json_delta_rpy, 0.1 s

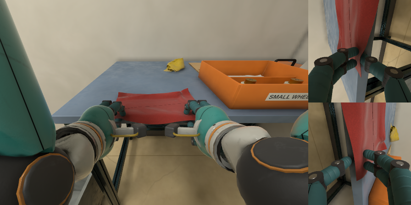R 441 -103 0, 89 0 -45, 45 0 89, 19, tips 0 -22 146, 12 14 147, -12 14 147. L 434 96 4, 89 1 -46, -45 -1 -89, 0, tips 0 6 146, 12 -9 148, -12 -12 147. Base. Head 0 32. Camera 198 0 200, 85 0 -53, 0 -100 0

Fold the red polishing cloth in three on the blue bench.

{"right": {"position": {"x": -0.4, "y": 0.0, "z": 0.5}, "grip": 0.10, "index": {"index_x": 0.0, "index_y": -1.7, "index_z": 0.0}, "middle": {"middle_x": 0.0, "middle_y": -1.7, "middle_z": 0.0}}, "left": {"index": {"index_x": 0.0, "index_y": -1.8, "index_z": 0.0}, "middle": {"middle_x": 0.0, "middle_y": 1.2, "middle_z": -0.1}}}
